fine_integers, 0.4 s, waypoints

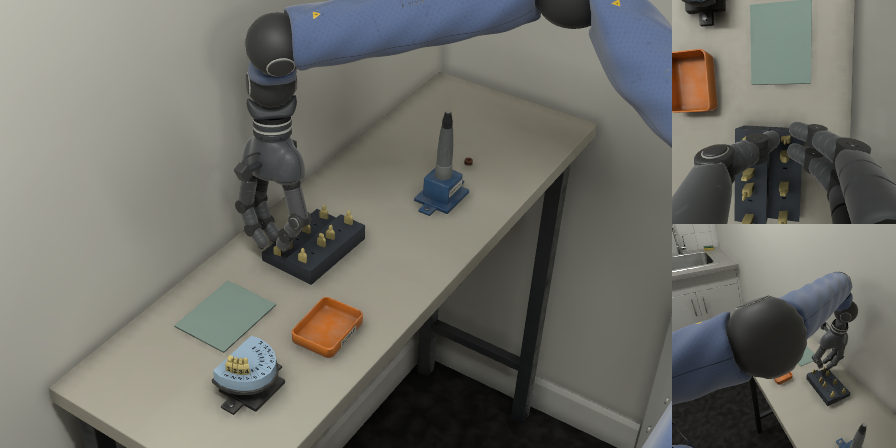R 879 -15 61, -13 12 -98, 98 17 -11, 10, tips 0 -17 177, 15 16 178, -15 16 179. Base. Camera -181 795 1126, 59 -52 -62, -67 -75 0
87931,-1461,6094,-19182,-22564,-123,1028,0,-1705,17680,1517,1572,17822,-1517,1574,17853,0,0,0

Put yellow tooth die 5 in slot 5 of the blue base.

87918,-1445,4363,-19179,-22573,-134,1063,0,-1736,17691,1517,1549,17842,-1517,1620,17886,-13,20,3
